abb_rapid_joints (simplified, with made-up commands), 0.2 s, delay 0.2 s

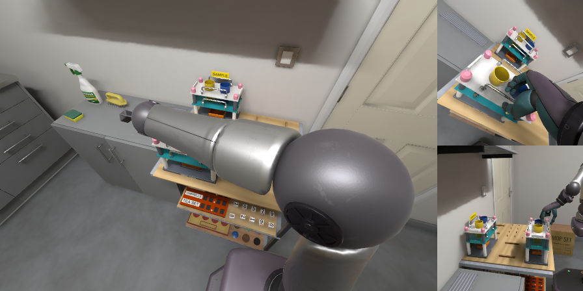R joints -60 19 4 89 -43 60 82, 381 421 1069, 4 0 -100, 100 1 4, 24, tips 15 27 124, 24 66 125, 7 66 126, -10 40 61, -21 39 55. Torso joints 633. Base. Camera 16 178 1517, 64 19 -75, 28 -96 0
MoveAbsJ [-60.4,19.3,4.4,88.6,-42.9,60.1,81.6], v10, fine, tool0;
g_MoveTo 23.7;
Set_thumb [15.4,27.5,124.3];
Set_index [23.9,66.1,125.4];
Set_middle [6.6,66.2,125.7];
Set_ring [-9.8,40.4,60.5];
Set_little [-21.2,39.1,54.8];
Set_torso [633.4];
Set_base [0.0,0.0,0.0];

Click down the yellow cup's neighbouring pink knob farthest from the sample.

MoveAbsJ [-60.0,17.9,5.0,85.0,-41.2,63.9,77.9], v100, fine, tool0;
g_MoveTo 23.4;
Set_thumb [15.4,27.8,124.6];
Set_index [24.4,66.9,125.1];
Set_ring [-9.8,40.5,63.2];
Set_little [-21.3,39.2,57.4];
